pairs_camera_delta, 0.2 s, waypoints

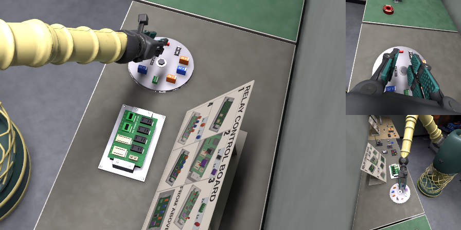R -52 -216 1480, 34 -18 93, 83 51 -21, 30. Camera 1296, 8 -49 -87

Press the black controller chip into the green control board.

position x=+28 y=-12 z=+19 rotation rx=+1.6 ry=-2.7 rz=-5.3
